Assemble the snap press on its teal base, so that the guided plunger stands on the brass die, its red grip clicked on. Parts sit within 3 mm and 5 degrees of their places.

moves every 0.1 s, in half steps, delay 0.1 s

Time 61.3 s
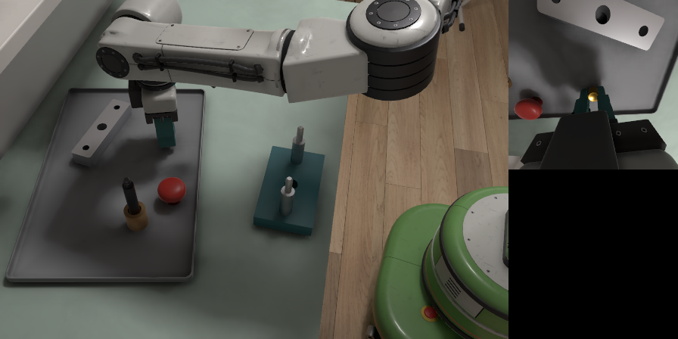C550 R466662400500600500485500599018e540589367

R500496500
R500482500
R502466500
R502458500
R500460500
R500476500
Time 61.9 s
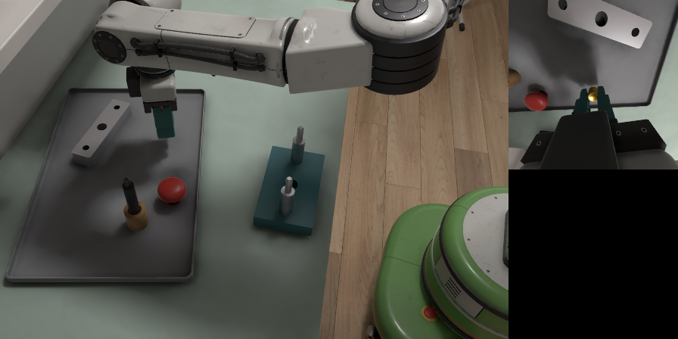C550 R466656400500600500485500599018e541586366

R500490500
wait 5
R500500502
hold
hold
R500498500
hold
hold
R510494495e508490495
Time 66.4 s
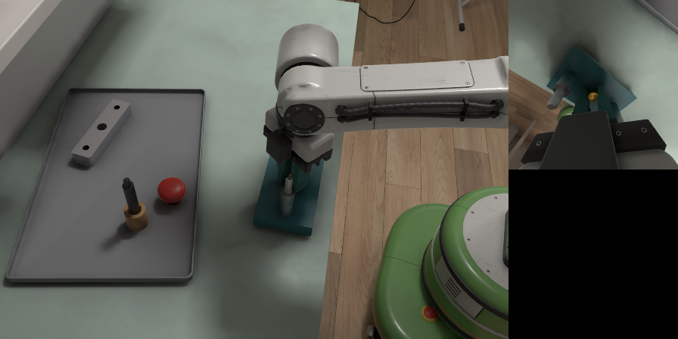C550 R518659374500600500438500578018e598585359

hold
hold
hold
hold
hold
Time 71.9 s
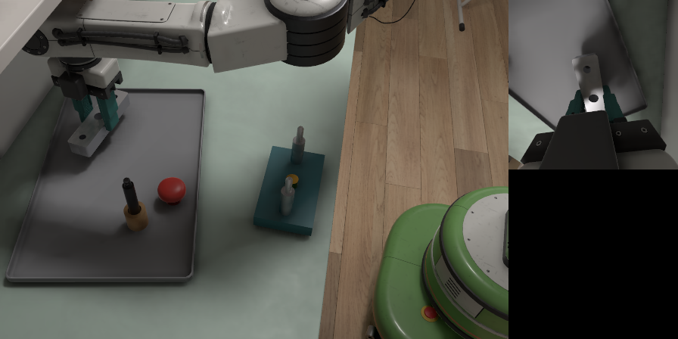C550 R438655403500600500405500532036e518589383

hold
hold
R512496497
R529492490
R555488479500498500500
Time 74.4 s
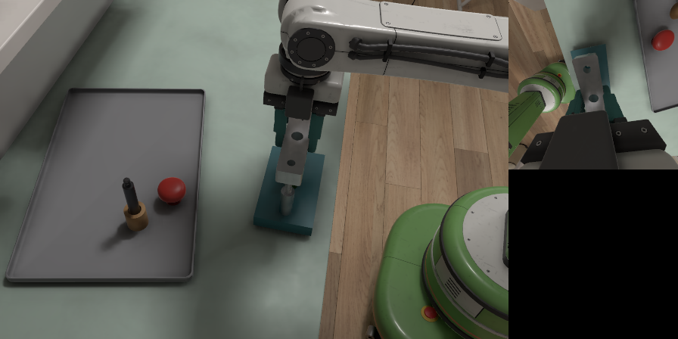C550 R518636374500600499402500521036e599580359

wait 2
R500500500
R500504500
R500508500502500500500
R500508500
R500508500
R500508500
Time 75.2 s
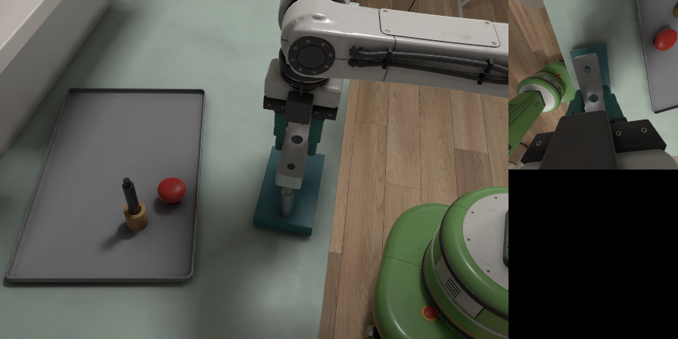C550 R518638374500600500402500521036e599582359

R500508500
R500508500
R500510500
R500510500
R502508500
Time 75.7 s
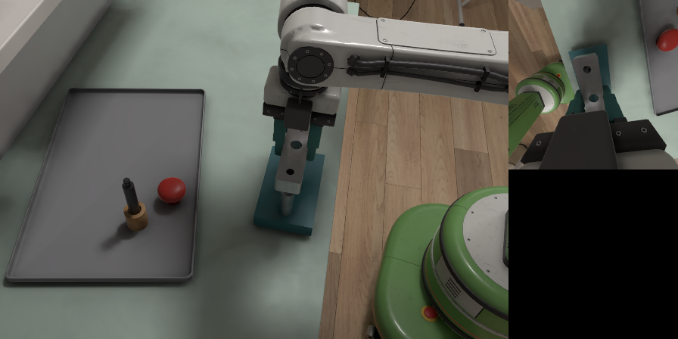C550 R518641374500600500402500521036e599584359

R502508500
R500508500
R500508500
R500508500
R500508500
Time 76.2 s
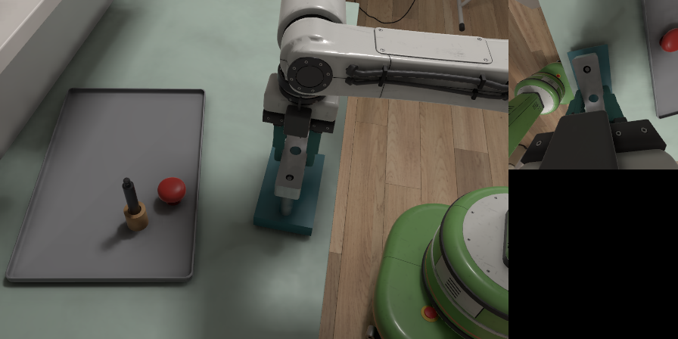C550 R518644374500600500402500521036e599585359

R500508500500500500516
hold
hold
R500500500
hold
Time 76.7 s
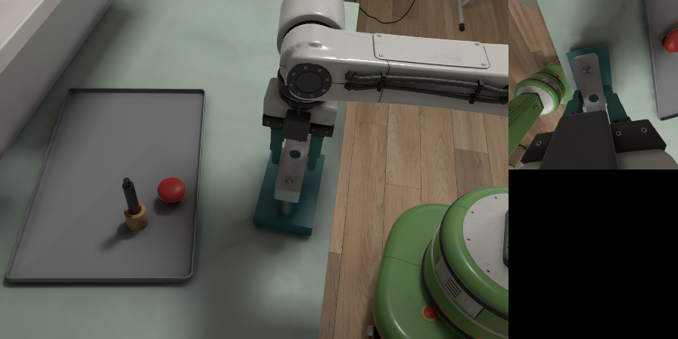C550 R518646374500600500402500521047e600586359

hold
hold
hold
R500482502
R498464500e500472496
R482460497498502500500
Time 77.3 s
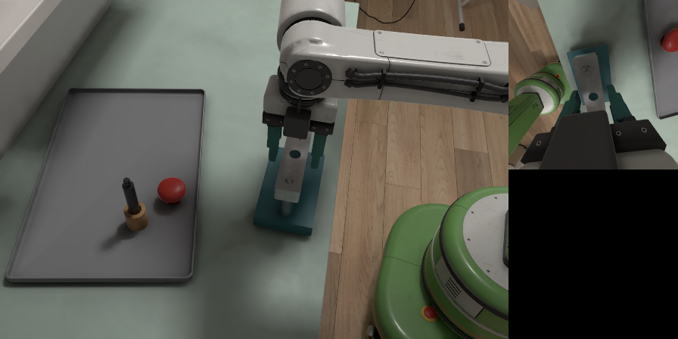C550 R518643374500600500402500521052e599586359

R464468494496506502500
R448480491492514501500
R441486488488524503500
R433494488486530505500
R431500490486530507500
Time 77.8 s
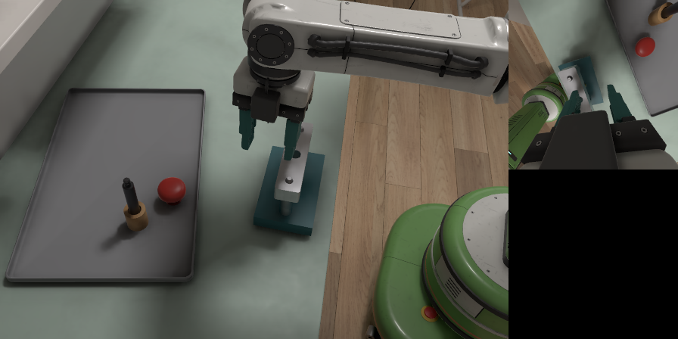C550 R506637372498600494406500534052e590580357

R429504488486530507500e444490498
R429506488485532509490
R429508488485532509500
R429510490485532509500
R429510488487532511500
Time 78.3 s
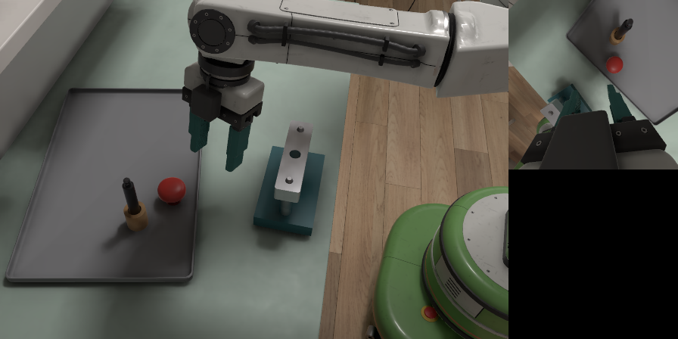C550 R487639369488598483419500559048e576579357

R431512488487530511500e466506504
R437512488489528511500e470502504
R443512488491526511500e476508504
R453512487494516508500
R463510488
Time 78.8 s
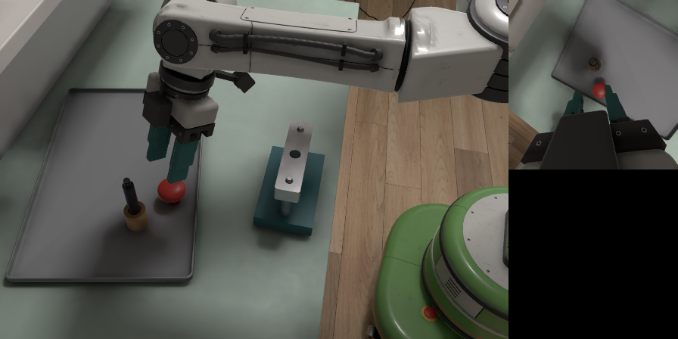C550 R470642365474594479437500578042e566580358

R475506490
R488502493
hold
hold
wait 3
R490506493
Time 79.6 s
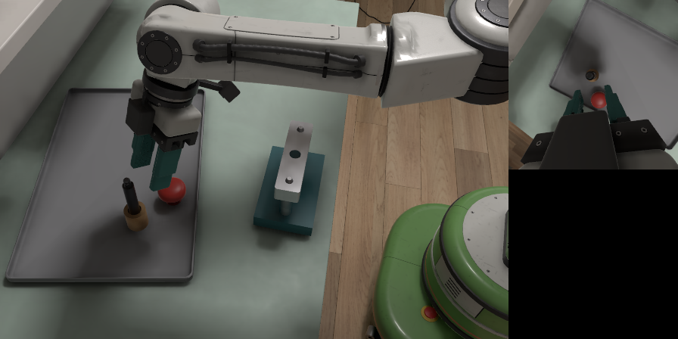C550 R466643364473594478437500578042e562582359

R481514485502500500484
R473522480
R473522478
R477516483
R487508489
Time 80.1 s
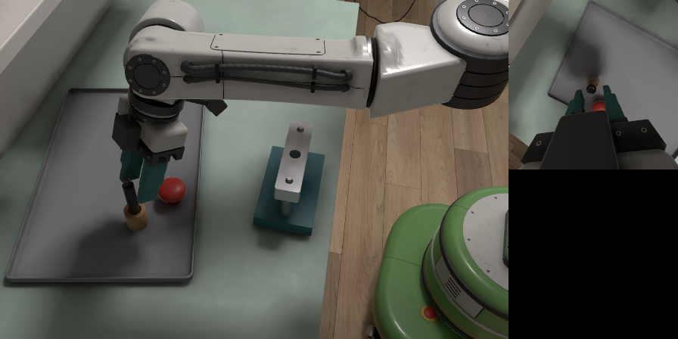C550 R462647360473594479437500578037e558585360

hold
hold
R500500500500500500474
hold
hold
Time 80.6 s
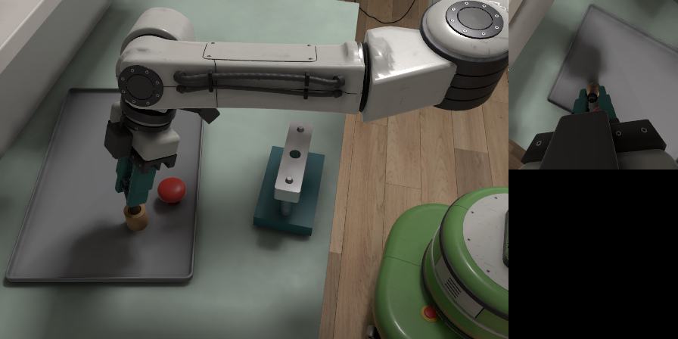C550 R459648358473594479437500578021e557586360

hold
R500498500
R500490500
R500478500
R502464500
R502454500e502470496
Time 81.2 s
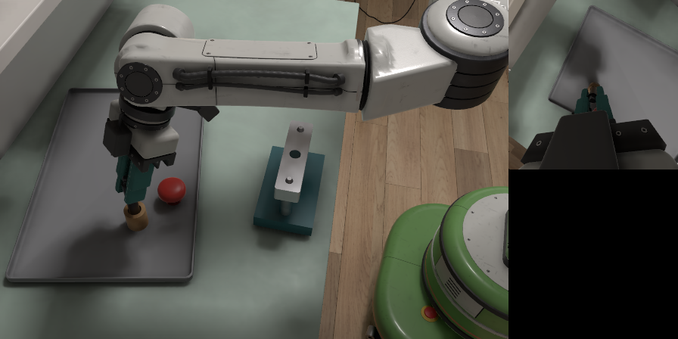C550 R459647358473594479437500578015e557585360

R500458500
R500470500
R500484500
hold
hold
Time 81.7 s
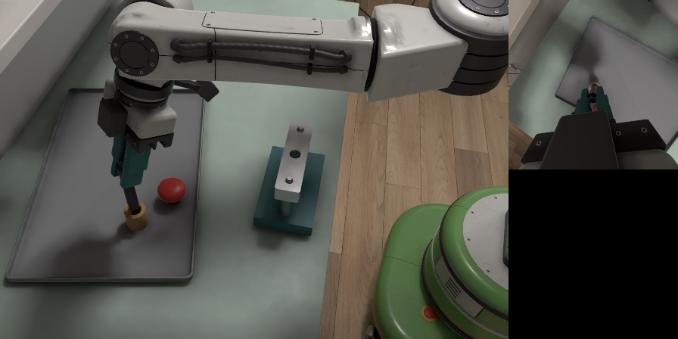C550 R459638358473594479437500578015e557580360

hold
R512494505
R526486508
R551476513
R575470519e567476486
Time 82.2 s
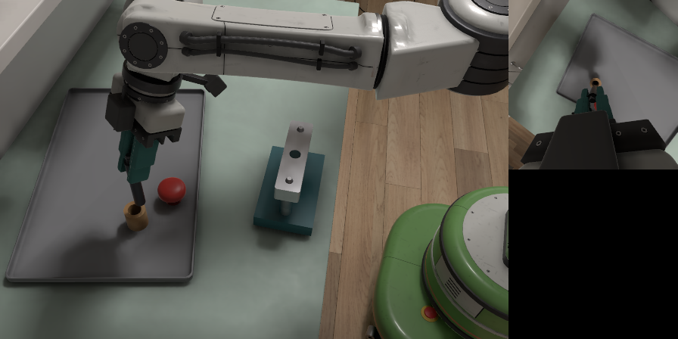C550 R463636359473594479437500578015e559579359

R593468524
R601468526
R604468529500500500500
R606470529e596482500
R604474529
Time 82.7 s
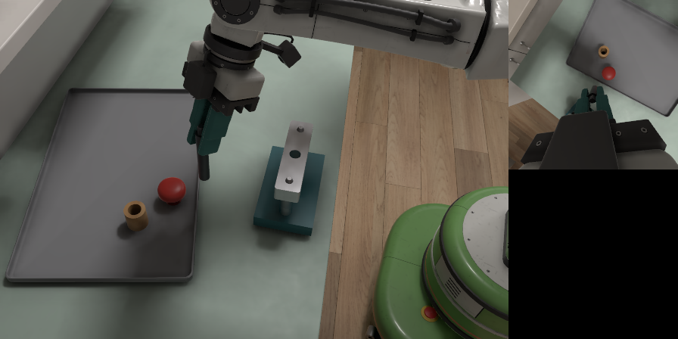C550 R485629365473594478438500578015e581575356

R602476528
R597480526e591484518
R589482524e583480521
R569490518
R549494513
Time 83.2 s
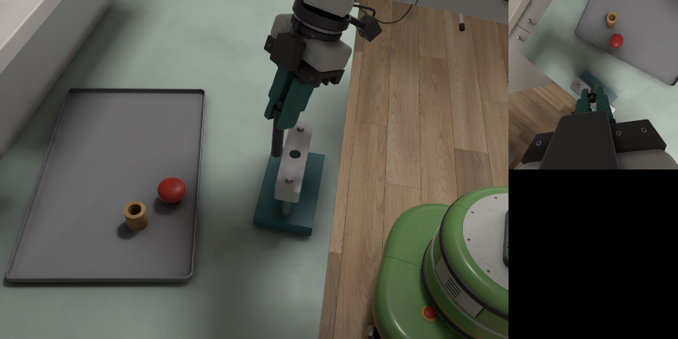C550 R513623373473594478437500578015e606571360

R528502508
R514502503
hold
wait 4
R500500500
R500506502
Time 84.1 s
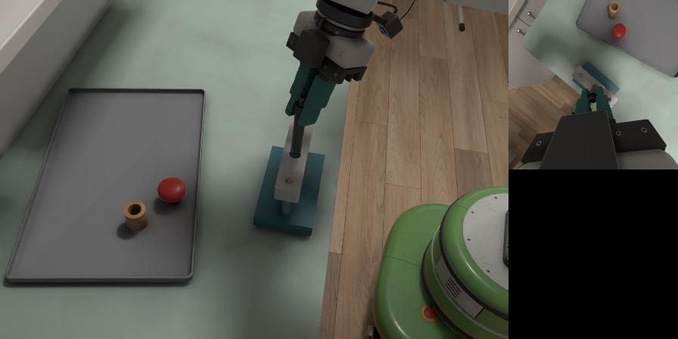C550 R518624374473594479437500578015e613571362

R500510502498500500500
R500510500
R500508500
R500510500
R500510500
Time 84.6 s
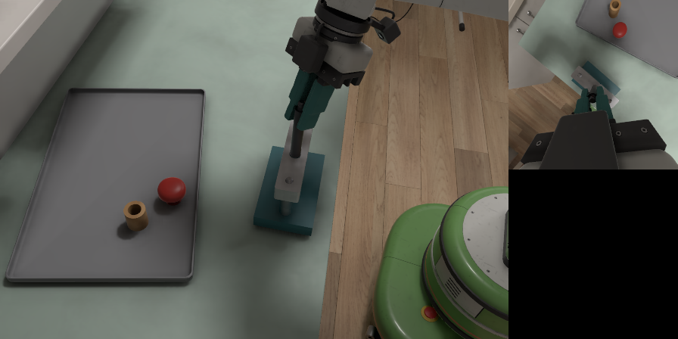C550 R518626374473594478437501578015e613572362

R500510500
R500510500
R500510500
R500508500
R502508500
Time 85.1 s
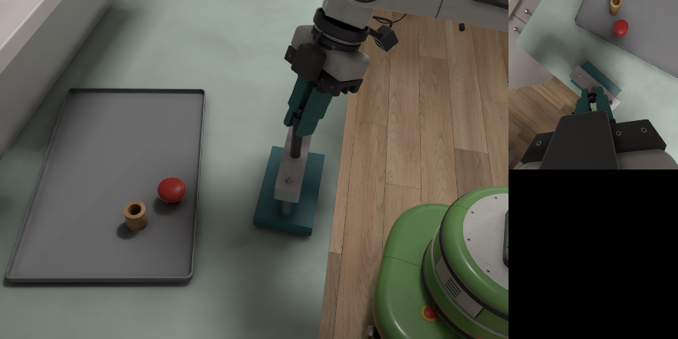C550 R518629374473594478437501578015e613574362

R502510500
R500510500
R500510500
R500510500
R500510500
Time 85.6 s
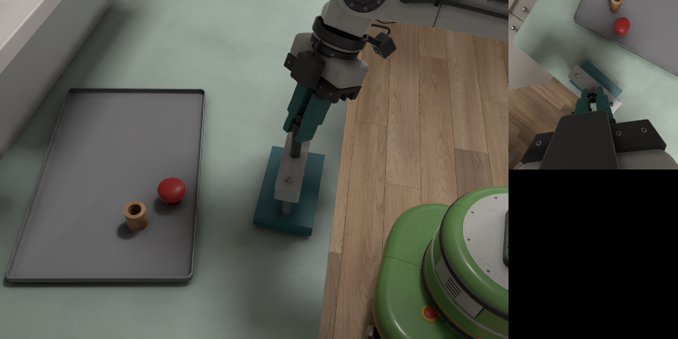C550 R518632374473594478438501578015e613576362

R500510500
R500510500
R500510500
R500510500
R500510500
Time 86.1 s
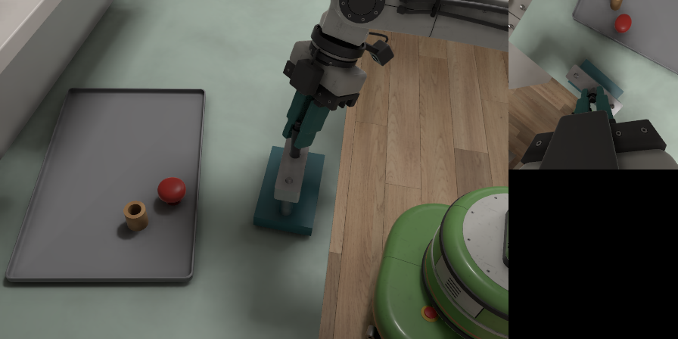C550 R518635374473594478437501578015e613578362

R500508500
R500508500e502502500
R500510500e502502500
R500510500e502506500
R500510500e502508500
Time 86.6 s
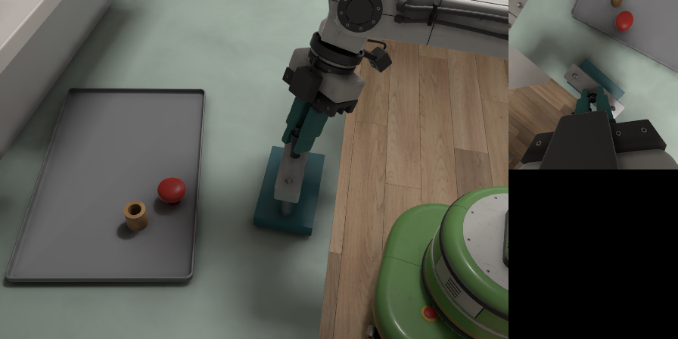C550 R518637374473594478438501578015e613580362

R500510500e500504500
R500508500500500500517
R500504500
hold
hold
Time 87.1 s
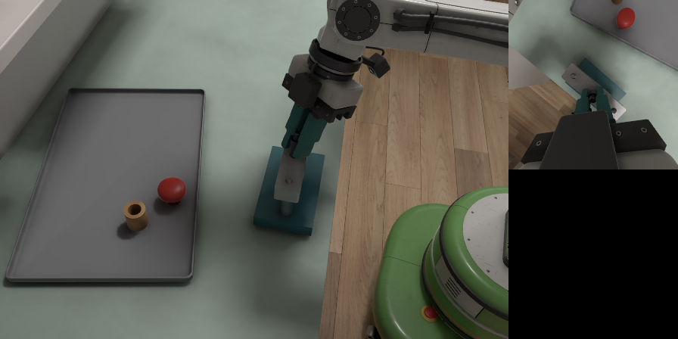C550 R518640374473594478438501578015e613581362

hold
hold
hold
hold
R500486500
R500468500500502502500
